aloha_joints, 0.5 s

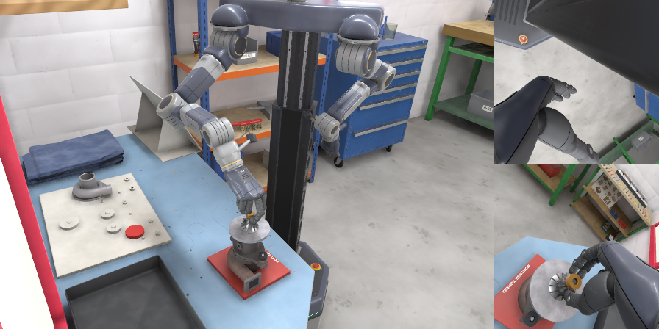R joints 20 54 -70 76 61 -62 -19, 530 20 202, 0 -1 -100, 45 89 -1, 27, tips 15 26 124, 24 67 125, 6 68 125, -10 41 61, -22 40 55. L joints -17 -62 -17 120 0 -103 0, -147 185 149, -91 39 -14, -2 29 96, 96, tips 15 12 123, 21 -106 124, 4 -106 125, -13 -107 122, -28 -104 102. Torso joints 676. Base. Camera 1377 268 869, -83 -25 -50, -31 95 3
[-0.298, -1.090, -0.298, 2.087, -0.008, -1.798, 0.003, 1.00, 0.015, 0.012, 0.123, 0.021, -0.106, 0.124, 0.004, -0.106, 0.125, -0.013, -0.107, 0.122, -0.028, -0.104, 0.102, 0.355, 0.948, -1.225, 1.323, 1.070, -1.086, -0.333, 0.28, 0.015, 0.026, 0.124, 0.024, 0.067, 0.125, 0.006, 0.068, 0.125, -0.010, 0.041, 0.061, -0.022, 0.040, 0.055, 0.676, 0.000, 0.000, 0.000]

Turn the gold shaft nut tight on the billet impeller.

[-0.299, -1.091, -0.299, 2.087, -0.008, -1.796, 0.003, 1.00, 0.015, 0.012, 0.123, 0.021, -0.106, 0.124, 0.004, -0.106, 0.125, -0.013, -0.107, 0.122, -0.028, -0.104, 0.102, 0.054, 1.154, -1.098, 0.698, 1.593, -1.502, -1.550, 0.28, 0.015, 0.026, 0.124, 0.024, 0.067, 0.125, 0.006, 0.068, 0.125, -0.010, 0.040, 0.065, -0.021, 0.039, 0.059, 0.676, 0.000, 0.000, 0.000]
